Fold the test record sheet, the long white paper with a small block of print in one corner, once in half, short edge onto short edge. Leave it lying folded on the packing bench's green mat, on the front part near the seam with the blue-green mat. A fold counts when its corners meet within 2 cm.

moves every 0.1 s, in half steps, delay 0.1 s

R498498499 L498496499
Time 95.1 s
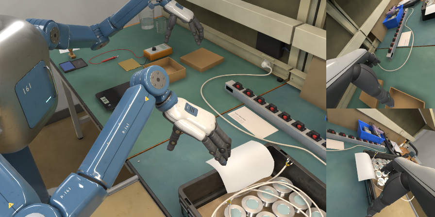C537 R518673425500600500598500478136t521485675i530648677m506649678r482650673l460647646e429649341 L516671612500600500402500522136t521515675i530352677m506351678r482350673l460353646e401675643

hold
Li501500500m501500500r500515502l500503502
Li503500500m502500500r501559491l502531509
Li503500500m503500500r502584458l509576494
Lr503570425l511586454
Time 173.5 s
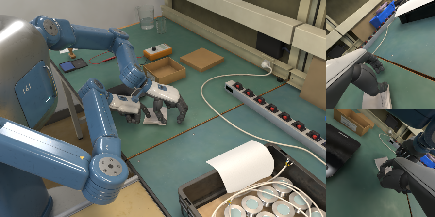C537 R453728523506600502592494538000t546611634i541657672m507557591r486554584l469553577e448676400 L499724524511599500401511495044t521466676i533400678m509400678r486443594l470445585e429676630

Ri500491503 Lt501501501
hold
hold
L498498500
L498488500t502502501
L499480504
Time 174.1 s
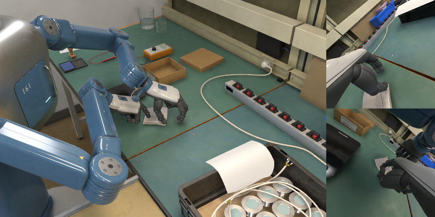C537 R453728523506600502592494538000t546611634i541656672m507557591r486554584l469553577e448676400 L499724524510599500401510495044t521466677i533400678m509400678r486443594l470445585e429676630

R493504498 L501478512t500501500
L503488520t499499499
L504500524
L502512516
L499518504
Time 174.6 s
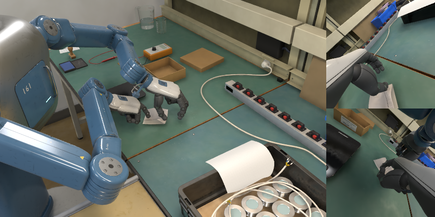C537 R453728523505600502592494538000t546611634i541656672m507557591r486554584l469553577e448676400 L500722528511599501401511495045t521467677i533400678m509400678r486443594l470445585e427672634

R495506497 L498516500
L498510499
L498508500
hold
Ri500491502 Lt500501501
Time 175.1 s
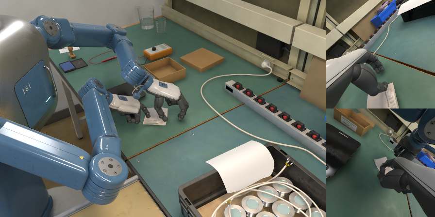C537 R453728523505600502592494538000t546611634i541656672m507557591r486554584l469553577e448676400 L500724528511599500401511495044t521466676i533400678m509400678r486443594l470445585e426672634

L498504500
L498494500e504494501
L499482502t500502501e505486503
R493506498i499491503 L502466510
Ri499491503 L504460517
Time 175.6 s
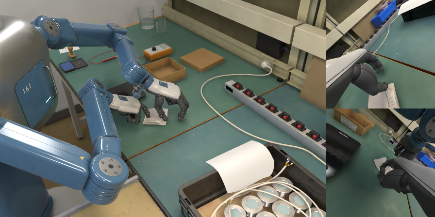C537 R453728523505600502592494538000t546611634i541655672m507557591r486554584l469553577e448676400 L500723529511599500401511495045t521467677i533400678m509400678r486443594l470445585e427670635

L505470519t500499499
L505480519
Ri499490504 L503488512
hold
Ri499491504
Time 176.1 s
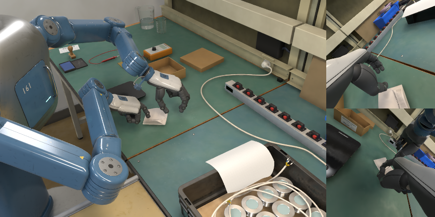C537 R453728523506600502592494538000t546611634i541655672m507557591r486554584l469553577e448676400 L501717534511599500401511495045t522466676i533400678m509400678r486443594l470445585e425664639

R495506497i500492503
L498502499
L496514499
Ri500493502 L492526500
L492530500
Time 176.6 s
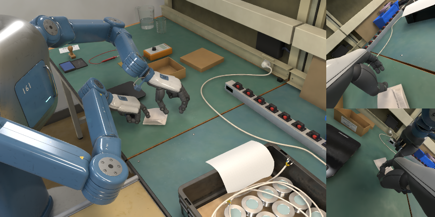C537 R453728523506600502592494538000t546611634i541655673m507557591r486554584l469553577e448675400 L501720534511599501401511495045t522466676i533400678m509400678r486443594l470445585e424665639

L493526498
L495520497
Ri500494502 L496516499
L498510499
hold
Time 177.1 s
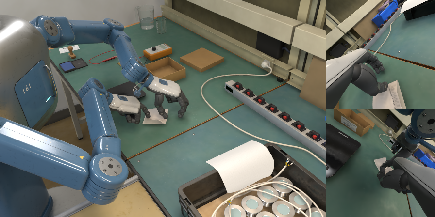C537 R453728523505600502592494538000t546611634i541655673m507557591r486554584l469553577e448675400 L500724534511599500401511495044t521466676i533400678m509400678r486443594l470445585e423666638

Lt500501501
L498506500
L498494500
Ri500494502 L499484502t501502501
L500476510
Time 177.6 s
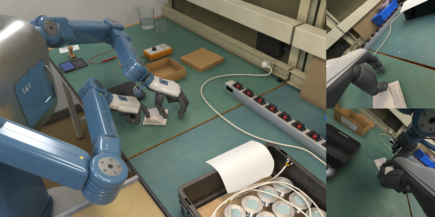C537 R453728523506600502592494538000t546611634i541655673m507557591r486554584l469553577e448676400 L500723534511599500401511495045t521467677i533400678m509400678r486443594l470445585e424666639

L501478520
R493504498i500495502 L501492522t500499499
L500508518
R496506499 L500516510
L499516502
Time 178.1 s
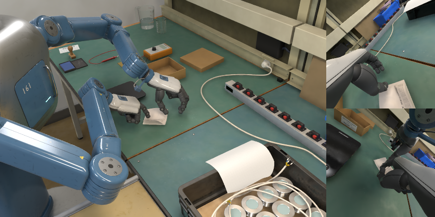C537 R453728523505600502592494538000t546611634i541656673m507557591r486554584l469553577e448676400 L501723539511599501401511495045t522466676i533400678m509400678r486443594l470445585e421661642

Ri500495502 L498514499
L498510499
Lt500501501
hold
L500494500
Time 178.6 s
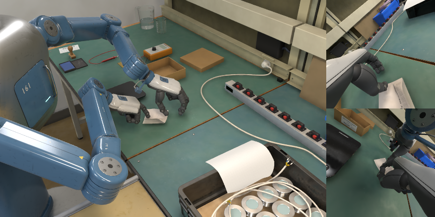C537 R453728523505600502592494538000t546611634i540656673m507557591r486554584l469553577e448676400 L501724539511599500401511495044t521465676i533400678m509400678r486443594l470445585e420661642

L499484504t500502501
Ri500495501 L500478510
L500478518
R495504497i501496501 L501492520
R495504497 L500506518
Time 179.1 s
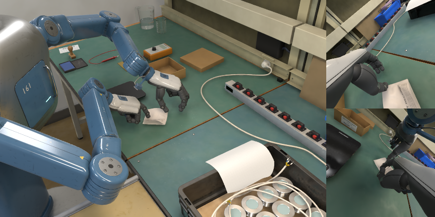C537 R453728523505600502592494538000t546611634i540656672m507557591r486554584l469553577e448676400 L501721542511599501401511495046t521467677i533400678m509400678r486443594l470445585e419658644

L500514510t500499499
L499516504
R496506499 L498514500
L498510499
hold
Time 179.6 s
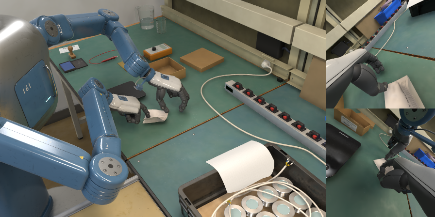C537 R453728523505600502592494538000t546611634i541656672m507557591r486554584l469553577e448676400 L501724544511599500401511495045t521466676i533400678m509400678r486443594l470445585e417656645

Lt501500501
hold
Ri500495502
L500494500
L502482500t501501501
L506466500
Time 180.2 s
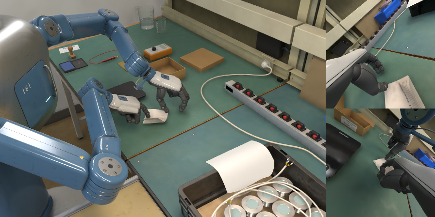C537 R453728523505600502592494538000t546611634i540656672m507557591r486554584l469553577e448676400 L502723544511599500401511495045t522467677i533400678m509400678r486443594l470445585e418655645

R495506497i501496502 L509458502t500500499
L513462503t500500499e509482502
L516472504
L509484504
R498504499
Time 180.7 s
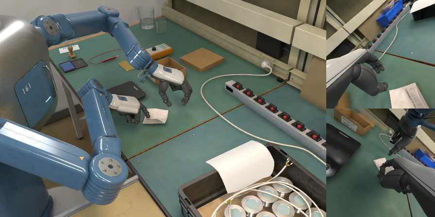C537 R453728523506600502592494538000t546611634i541656673m507557591r486554584l469553577e448676400 L505715545511599501401511495045t522467676i533400678m509400678r486443594l470445585e419652646

hold
R496506499
R496504499 L498496499
R495494497 L497488503
R492482494 L494478508
R489466488e510480498 L489466513
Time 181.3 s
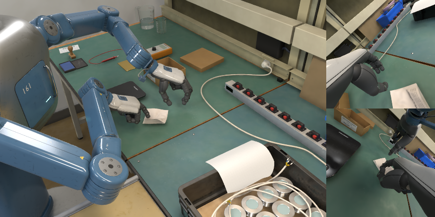C537 R452727523505600501592495539000t546611634i541653674m507557591r486554584l469553577e449675400 L505714546511599501401511495045t522467676i533400678m509400678r486443594l470445585e418650647

R485454481i500502499e510476491 L486460518
R478450468i500504498e506478482 L486458520
R469450458e503480472 L488460519
R464450447i499502499e502480467 L488460519
R461452444e500482465 L488460517
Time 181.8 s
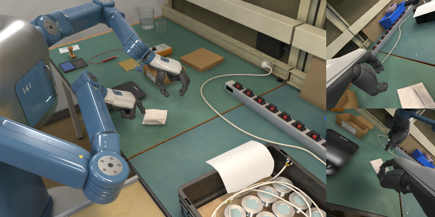C537 R447715515504600501592496539000t546611634i541656672m507557591r486554584l469553577e450669394 L502704551512599500401512495045t522467676i533400678m509400678r486443594l470445585e413637651

R466460453e499486471 L491466515
R475472465e500488482 L492476510
R487486481 L495488505
R494494493
hold
